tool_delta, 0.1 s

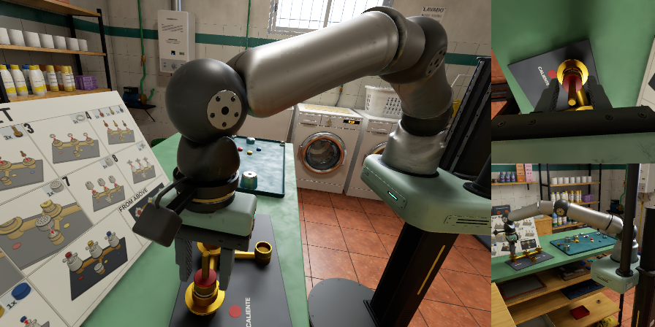R -32 259 226, 0 100 1, -98 0 19, 43. Base. Camera 1210, 3 39 92, 100 -8 0

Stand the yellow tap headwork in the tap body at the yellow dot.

R475506474502497487503 B500500500
